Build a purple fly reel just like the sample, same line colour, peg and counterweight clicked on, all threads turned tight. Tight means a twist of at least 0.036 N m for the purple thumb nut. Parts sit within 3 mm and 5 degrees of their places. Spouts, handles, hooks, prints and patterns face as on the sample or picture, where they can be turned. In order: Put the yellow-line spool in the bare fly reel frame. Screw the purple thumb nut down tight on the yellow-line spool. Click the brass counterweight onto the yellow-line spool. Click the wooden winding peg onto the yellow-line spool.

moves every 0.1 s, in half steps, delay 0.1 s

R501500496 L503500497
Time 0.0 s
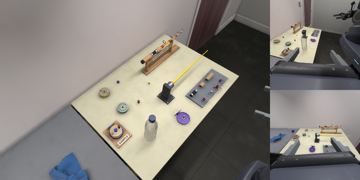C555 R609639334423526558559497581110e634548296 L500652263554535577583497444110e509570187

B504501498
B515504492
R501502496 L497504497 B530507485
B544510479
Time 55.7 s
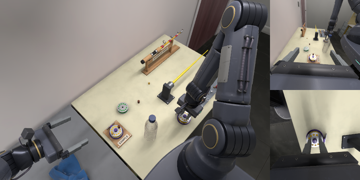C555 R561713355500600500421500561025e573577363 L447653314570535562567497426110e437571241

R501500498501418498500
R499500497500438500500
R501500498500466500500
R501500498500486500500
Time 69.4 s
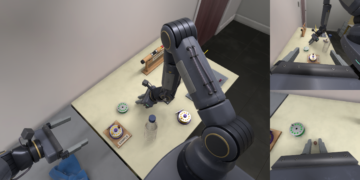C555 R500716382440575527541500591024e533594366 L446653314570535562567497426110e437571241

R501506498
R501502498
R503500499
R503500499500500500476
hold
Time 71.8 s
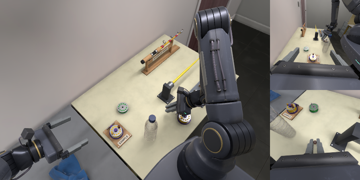C555 R543703359434575509512499599011e563585369 L446653314570535562567497426110e437571241

R604496490498474499500
R583506493498476499500
R560516495500478500500
R532518498500486500500
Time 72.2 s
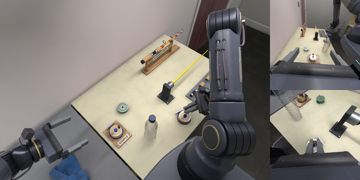C555 R563704358434575496494500600011e570590371 L447653314570535562567497426110e437571241

R509514500
R498508499
R498504499
hold
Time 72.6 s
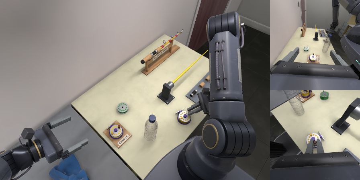C555 R565707358434575493490500599011e571593373 L446653314570535562567497426110e437571241

hold
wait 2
R502500501
R502502501
R501506498
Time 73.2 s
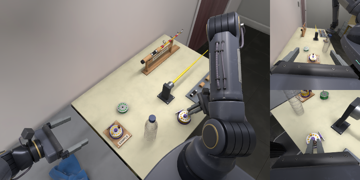C555 R565707358434575493490500599011e571593373 L447653314570535562567497426110e437571241

R501510498
R501510498
R501512498
R501512498
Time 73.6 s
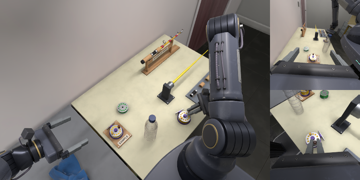C555 R565709358434575493490500599011e572595374 L447653314570535562567497426110e437571241

R501510498
R499508497
R499510497
R497514496
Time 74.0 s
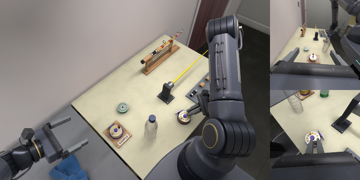C555 R566710358434575494490499600011e572597374 L447653314570535562567497426110e437571241

R497518496
R495520496
R495518496
hold
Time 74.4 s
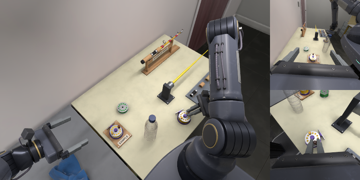C555 R565711358433574494490499600011e573598375 L446653314570535562567497426110e437571241

hold
R499508497
R499500497
R501496498
R503494499500500500510
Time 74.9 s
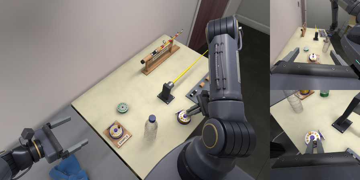C555 R565711358434575493490500599011e572597374 L446653314570535562567497426110e437571241

R503494499500500500507
hold
hold
R499496497
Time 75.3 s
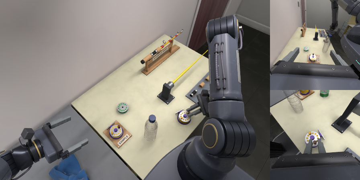C555 R566711358434575493490500599018e572597374 L446653314570535562567497426110e437571241

R499488497
R499480497
R497476496e488482492
R495480497
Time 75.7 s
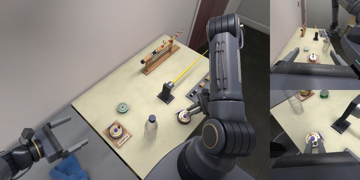C555 R565707358434575494490500600018e571593373 L447653314570535562567497426110e437571241

R495490497
R499496497
hold
R501498498500500500482
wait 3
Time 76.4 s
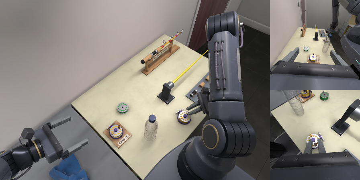C555 R565706358434575493490500599018e570592372 L447653314570535562567497426110e437571241

hold
hold
hold
hold
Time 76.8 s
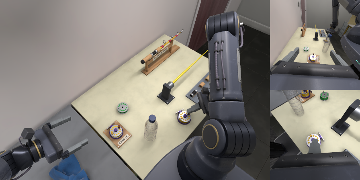C555 R565706358434575493490500599000e570592372 L447653314570535562567497426110e437571241

R501502498
R501506498
R501510498
R499510497
R497510496
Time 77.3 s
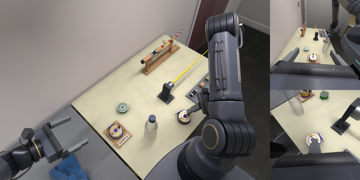C555 R565707358434575493490500600000e570593373 L447653314570535562567497426110e437571241

R497514496
R495518496
R495522496
R495526496
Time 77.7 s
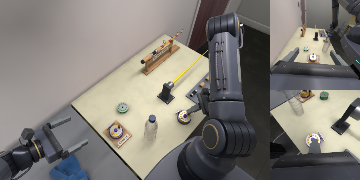C555 R565707358433574494490499600000e571594373 L447653314570535562567497426110e437571241

R494530495
R494532495
R492536494
R500500500500500500500
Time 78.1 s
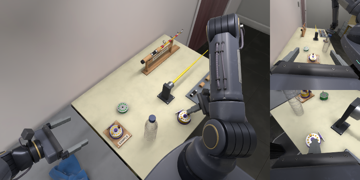C555 R565708358433574494490499600000e572595374 L446653314570535562567498426110e437571241

R502500501500500500510 L502500501
R500502500500500500505
hold
hold
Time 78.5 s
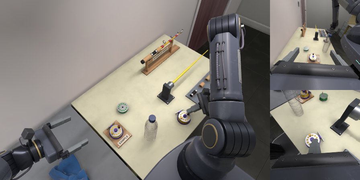C555 R565707358432573495491499600010e572594373 L446653314570535562567497426110e437571241

hold
hold
R501500498
R501500498501500498512
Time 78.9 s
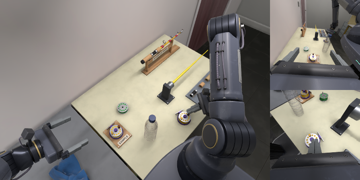C555 R565707358432573494490499600000e572594373 L447653314570535562567497426110e437571241

R503490499
R504476500500500500540
R520456500
R541440502
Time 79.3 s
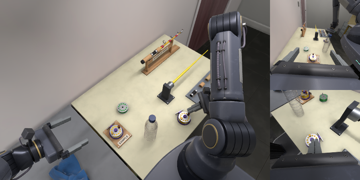C555 R566702358433574494491499600016e572589371 L447653314570535562567497426110e437571241

R556432502e512454475
R565432504
R557442505
R546452502
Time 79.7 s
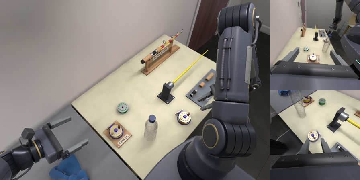C555 R579689359433574494491499600040e576580365 L447653314570535562567497426110e437571241

R530468501
R515482501
R507492499
R503496499
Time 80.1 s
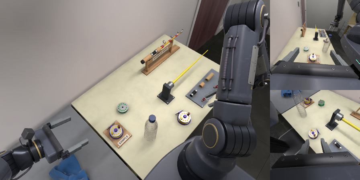C555 R583684360432574494491499600040e577577363 L447653314570535562567497426110e437571241

hold
hold
hold
hold
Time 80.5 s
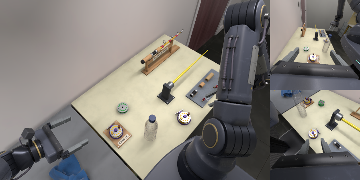C555 R583684360432574494491499600040e577577363 L447653314570535562567497426110e437571241

hold
hold
hold
hold
